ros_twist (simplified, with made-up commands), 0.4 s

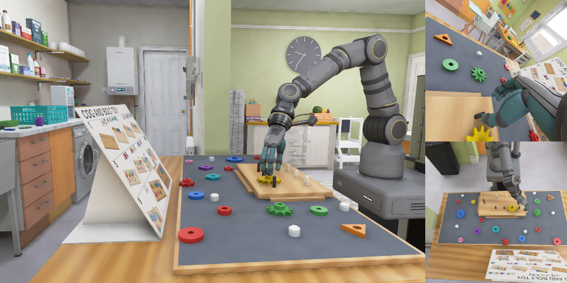R 489 171 86, -1 -1 -100, 69 73 -1, 39, tips 13 14 104, 18 65 106, 3 66 105. Base. Camera 721 882 265, -10 -98 -14, -100 10 1

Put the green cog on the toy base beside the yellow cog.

twist: {linear: {x: 0.031, y: 0.196, z: -0.022}, angular: {x: 0.02, y: 0.00, z: -0.60}}
gripper: {position: 0.039}
thumb: {thumb_x: 0.000, thumb_y: 0.000, thumb_z: 0.000}
index: {index_x: 0.000, index_y: 0.000, index_z: 0.000}
middle: {middle_x: 0.000, middle_y: 0.000, middle_z: 0.000}
cmd_vel: {linear: {x: 0.000, y: 0.000}, angular: {z: 0.000}}
